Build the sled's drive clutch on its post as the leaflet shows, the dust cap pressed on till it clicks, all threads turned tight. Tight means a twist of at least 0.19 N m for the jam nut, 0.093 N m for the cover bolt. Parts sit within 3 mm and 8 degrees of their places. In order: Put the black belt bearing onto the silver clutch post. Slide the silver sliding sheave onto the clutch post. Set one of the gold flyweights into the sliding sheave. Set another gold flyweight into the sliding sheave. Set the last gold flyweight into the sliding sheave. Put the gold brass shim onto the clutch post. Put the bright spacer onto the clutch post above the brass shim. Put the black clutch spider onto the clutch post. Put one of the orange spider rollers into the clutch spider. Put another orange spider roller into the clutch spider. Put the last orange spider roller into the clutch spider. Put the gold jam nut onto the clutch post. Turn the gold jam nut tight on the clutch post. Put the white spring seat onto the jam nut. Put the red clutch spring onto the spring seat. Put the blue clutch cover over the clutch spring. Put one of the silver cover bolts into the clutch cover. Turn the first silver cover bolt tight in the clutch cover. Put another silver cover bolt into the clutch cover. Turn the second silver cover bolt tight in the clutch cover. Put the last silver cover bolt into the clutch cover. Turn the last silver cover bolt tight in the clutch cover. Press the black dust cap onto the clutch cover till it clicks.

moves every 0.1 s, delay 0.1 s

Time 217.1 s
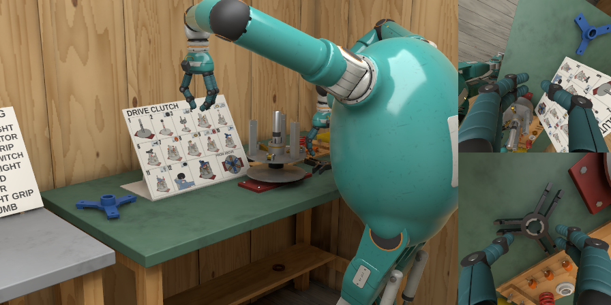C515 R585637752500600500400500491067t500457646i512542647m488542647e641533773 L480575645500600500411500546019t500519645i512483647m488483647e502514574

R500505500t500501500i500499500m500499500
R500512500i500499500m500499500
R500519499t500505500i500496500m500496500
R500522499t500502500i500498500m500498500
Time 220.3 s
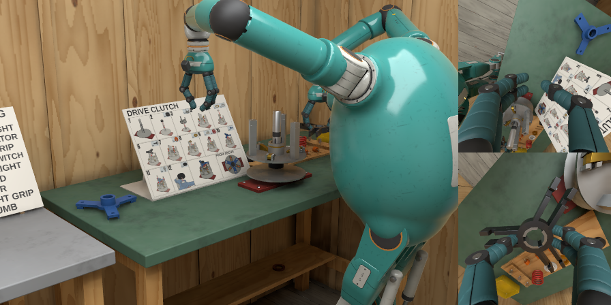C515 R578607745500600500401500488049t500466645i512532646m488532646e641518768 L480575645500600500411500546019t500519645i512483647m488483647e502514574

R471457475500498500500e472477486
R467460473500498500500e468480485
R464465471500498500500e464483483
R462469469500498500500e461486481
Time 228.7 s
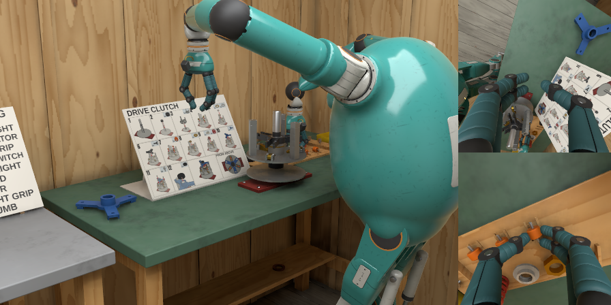C515 R563645779500600500407501463014t500484644i512516646m488514645e624546771 L480575645500600500411500546019t500519645i512483647m488483647e502514574

Rt500508497i500492497m500496499
R500498500
R499491500i500492498
R496484499499499500500
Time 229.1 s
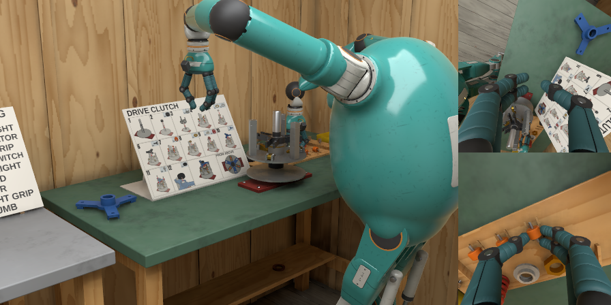C515 R562644779500600500407501463014t500484644i512516646m488515646e625545772 L480575645500600500411500546019t500519645i512483647m488483647e502514574

R485479498499496500500e492490497
R472477496499492501500e482492494
R461475491496482502500e476498492
R454472486494472503500e471502489
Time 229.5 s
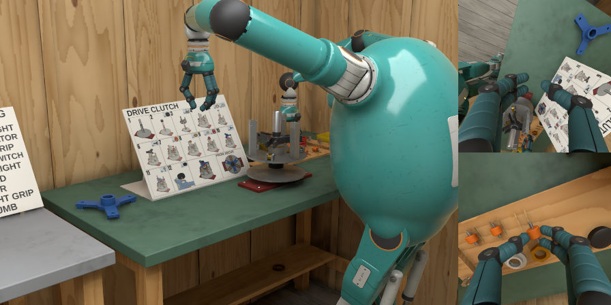C515 R551634777499600497414498450014t500484644i512516646m488515646e618542769 L480575645500600500411500546019t500519645i512483647m488483647e502514574

R453471480493465503500e467504486
R455470474492461503500e463504482
R459471466491460501500e461504478
R464470460491460500500t500509496i500490496m500495498e459502474
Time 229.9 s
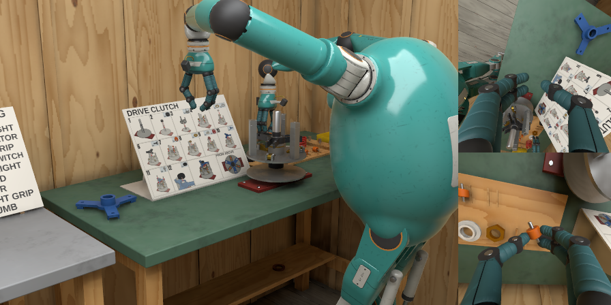C515 R532620765501599484454486412014t500484644i512516646m488515646e602544761 L480575645500600500411500546019t500519645i512483647m488483647e502514574

R473472454491460499500t500511496i500489496m500494498e462500471
R481472451491460498500t500512495i500488495m500492497e465496469
R490476447492462496500
R497481446494465495500t500511496m500493498
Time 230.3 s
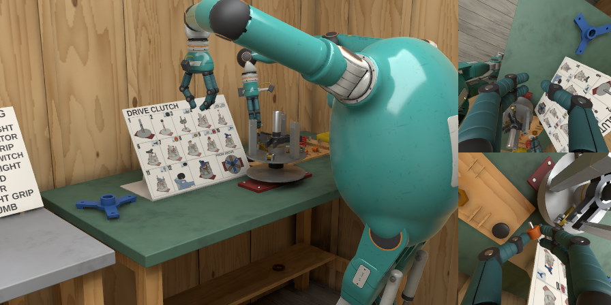C515 R523609743517596476510474404014t500484644i512516646m488515646e587543748 L480575645500600500411500546019t500519645i512483647m488483647e502514574

R503485451496475497500t500509497i500490497m500495499
R507492459497485498500t500508497i500491497m500496499
R507502473498493498500t500509497m500495499
R504508486499498499500t500508497
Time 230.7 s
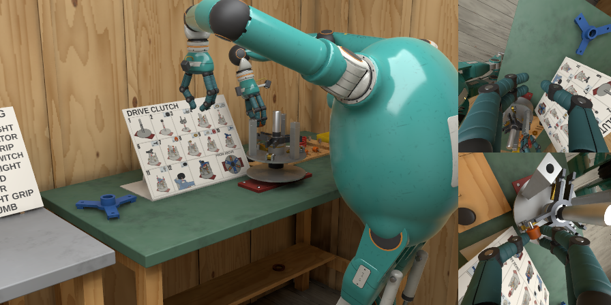C515 R526605725527594478535469411014t500484645i512516646m488515646e584541744 L480575645500600500411500546019t500519645i512483647m488483647e502514574

Rm500495498
R500502500
Re500496500
hold
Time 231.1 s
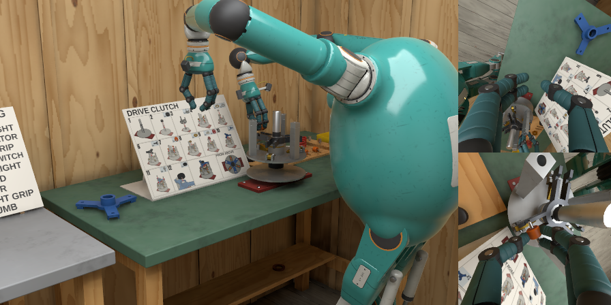C515 R526607724527594478535469412014t500484645i512516646m488515646e584542745 L480575645500600500411500546019t500519645i512483647m488483647e502514574

hold
hold
R501501501501500500500
R501503502502501499500
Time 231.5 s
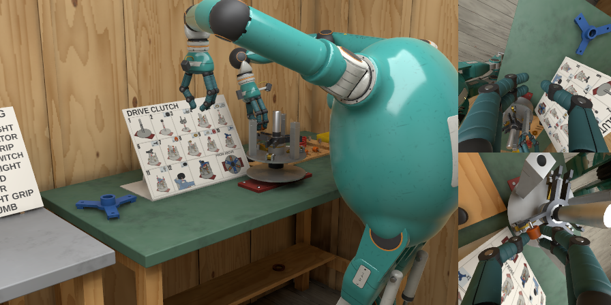C515 R526607724527594478535469411014t500484645i512516646m488515646e584541745 L480575645500600500411500546019t500519645i512483647m488483647e502514574

R501505501
R500506500
R500506500
R500505500
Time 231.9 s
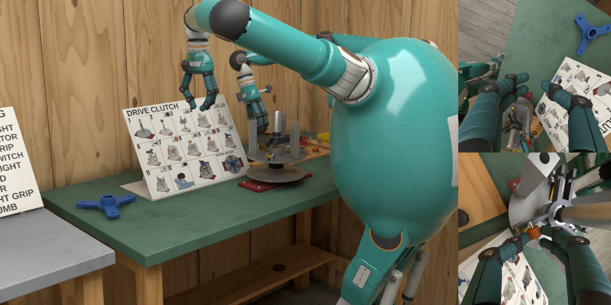C515 R526609725527594479534470411014t500484645i512516646m488515646e583542745 L480575645500600500411500546019t500519645i512483647m488483647e502514574

R500505500
R500505500
hold
hold
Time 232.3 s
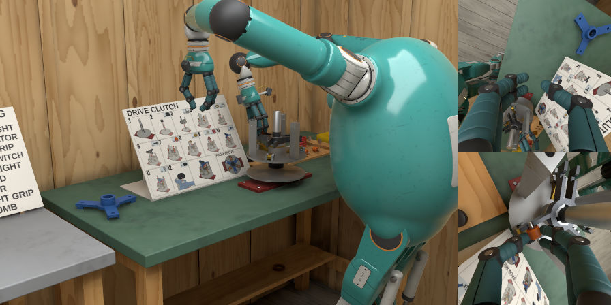C515 R526611725527594479534470411014t500484645i512516646m488515646e583543744 L480575645500600500411500546019t500519645i512483647m488483647e502514574

hold
Rt500509497i500490496
Rt500508497m500496499
R500501500t500504499i500496499m500498500
Rt500499500i500501500m500501500
Rt500498500i500502500m500502500
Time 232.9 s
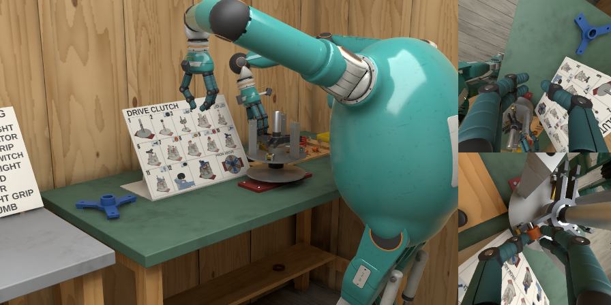C515 R526611725527594479534470411015t500484645i512517647m488516647e583544744 L480575645500600500411500546019t500519645i512483647m488483647e502514574

Rt500497500i500503500m500503500
hold
Rt500498500
hold
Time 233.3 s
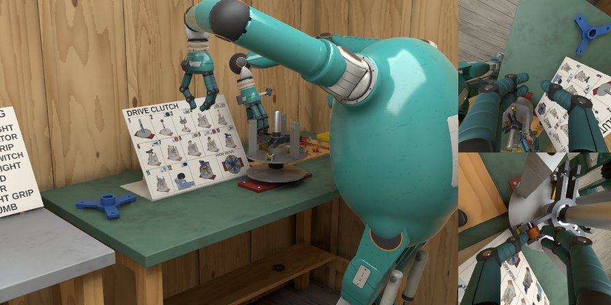C515 R526611725527594479534470411021t500481645i512519647m488518647e583544744 L480575645500600500411500546019t500519645i512483647m488483647e502514574

hold
hold
hold
hold
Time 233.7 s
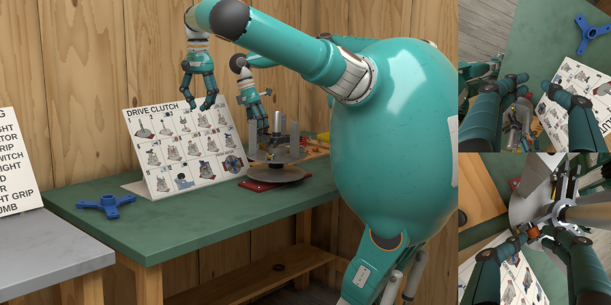C515 R526611725527594479534470411022t500480645i512520647m488518647e583544744 L480575645500600500411500546019t500519645i512483647m488483647e502514574

hold
hold
hold
hold
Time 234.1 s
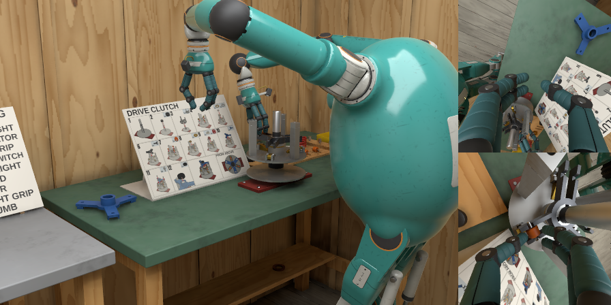C515 R526611725527594479534470411022t500480645i512520647m488518647e583544744 L480575645500600500411500546019t500519645i512483647m488483647e502514574

hold
R500491500
R500483501
R499483509m500501500
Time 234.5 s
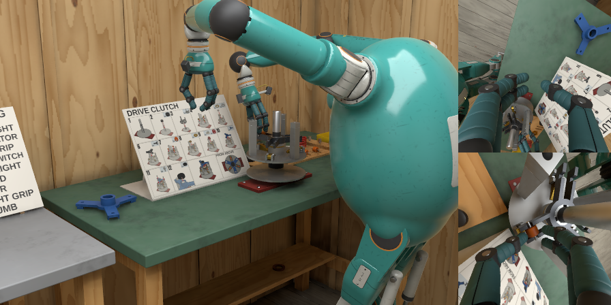C515 R526607725527594479534470411022t500480645i512520647m488518647e584542745 L480575645500600500411500546019t500519645i512483647m488483647e502514574

R498489519500501500500t500496500i500504500m500505500
R498498534501504501500t500495501i500505500m500506500
R500505547502508502500
R507511554504513503500e515503516
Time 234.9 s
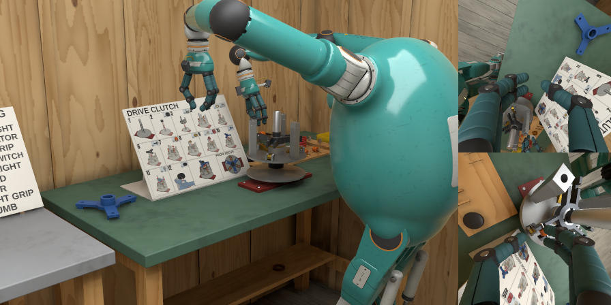C515 R526606739525595479528472408030t500476646i512524647m488523647e585542747 L480575645500600500411500546019t500519645i512483647m488483647e502514574

R513515556505516505500t500498500e523501523
R519518554506517505500e530502527
R525520550506518504500e534504529
R530521546506518504500e539502530
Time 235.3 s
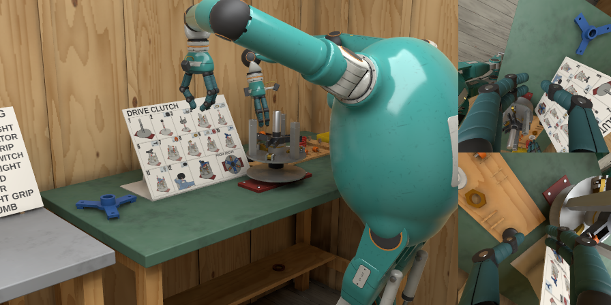C515 R533614763513597482505481402033t500474646i512524647m488524647e597544758 L480575645500600500411500546019t500519645i512483647m488483647e502514574

R535521543506518504500e543500528
R541522537506518503500e547499525
R546522531507518503500e549497521
R549523526507518502500e550497518
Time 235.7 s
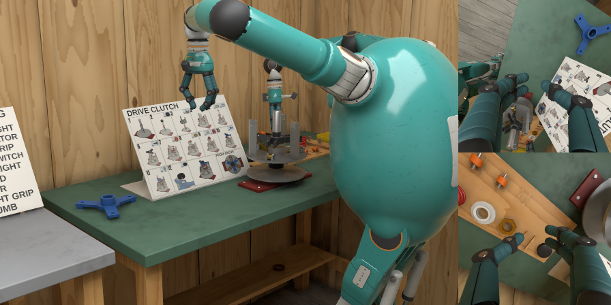C515 R551623780504599489478490403033t500474646i512524647m488524647e618543769 L480575645500600500411500546019t500519645i512483647m488483647e502514574

R550523521507517502500e548497514
R548524514506516501500e543498510
R541518509505514501500
R529517504504510500500
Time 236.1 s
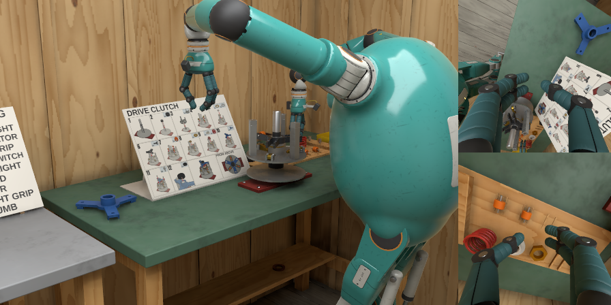C515 R571633787500600498456498410033t500474646i512524647m488524647e637542774 L480574645500600500411500546019t500519645i512483647m488483647e502514574

R517513501503506500500
R507507500501503500500
hold
hold
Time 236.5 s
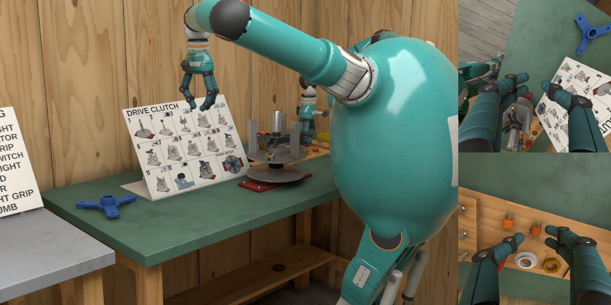C515 R576636787500600500450500413033t500474646i512524647m488524647e640542774 L480575645500600500411500546019t500519645i512483647m488483647e502514574

hold
R499504498t500501500i500499500m500499500
R499508497
R500514498t500505499i500497499m500496499
R500516499t500502500i500498500m500498500
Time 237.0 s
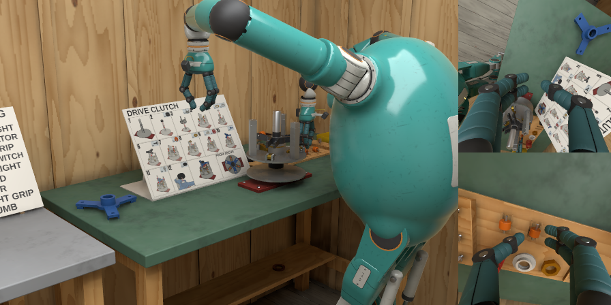C515 R576640786500600500450500413031t500475645i512524647m488523647e639544774 L480575645500600500411500546019t500519645i512483647m488483647e502514574

R499514500t500505499i500496499m500496499
R499510500t500499500i500501500m500501500
R500505500t500499500i500500501m500501500
Ri500501501
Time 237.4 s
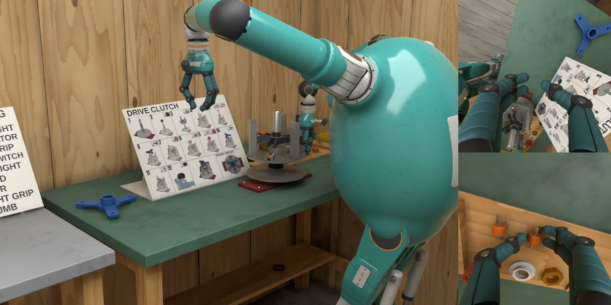C515 R575645786500600500450500413027t500477645i512522646m488522646e638547774 L480575645500600500411500546019t500519645i512483647m488483647e502514574

hold
Rt500504501i500494500m500496501
Rt500504500m500496500
Rt500504500m500495500
Rt500505500i500495500m500494500
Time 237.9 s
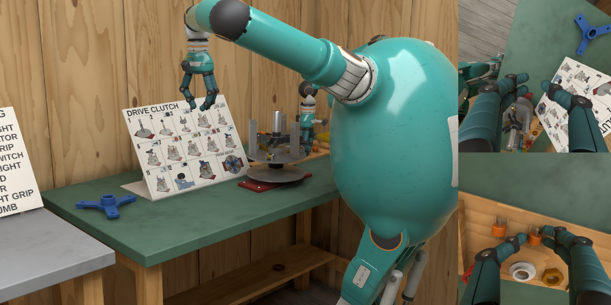C515 R575645786500600500450500413022t500480646i512518647m488519647e638547774 L480575645500600500411500546019t500519645i512483647m488483647e502514574

Rt500502499i500498499m500498499
Rt500507498i500494498m500495498
Rt500512495i500491496m500491496
Rt500515494i500489496m500489496
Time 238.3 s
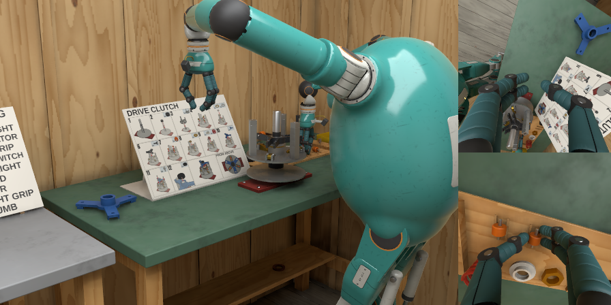C515 R575645786500600500450500413015t500483645i512514646m488516646e638547774 L480575645500600500411500546019t500519645i512483647m488483647e502514574

Rt500513495
Rm500489496
Ri500495499m500488496
Rm500487496
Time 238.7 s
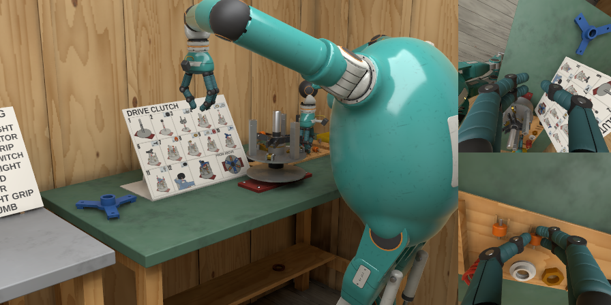C515 R576644786500600500450500413010t500486644i512510645m488516646e638547774 L480575645500600500411500546019t500519645i512483647m488483647e502514574

hold
Rt500506498i500498499m500494498
Rt500501500i500500499m500500499
Rt500499500i500502500m500502500
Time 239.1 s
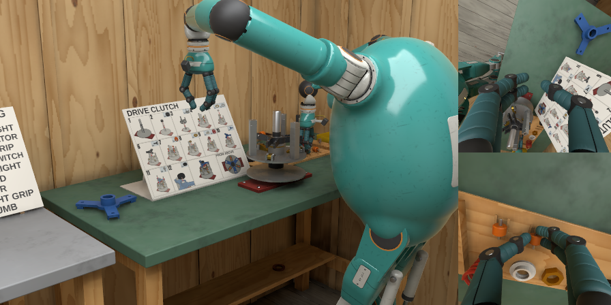C515 R575644786500600500450500413010t500485644i512510645m488516646e638547774 L480575645500600500411500546019t500519645i512483647m488483647e502514574

Rt500497500i500503500m500503500
Rt500496500i500505501m500504500
R500501499t500493500i500510501m500506500
Rt500492500i500510501m500504500
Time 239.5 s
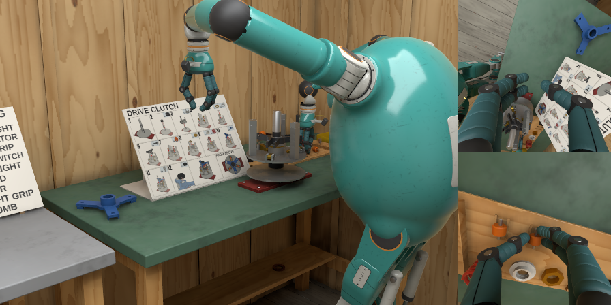C515 R575645786500600500450500413017t500482645i512513645m488520646e638547774 L480575645500600500411500546019t500519645i512483647m488483647e502514574

Rt500495500i500508501
Rt500497501i500505501m500501500
hold
hold
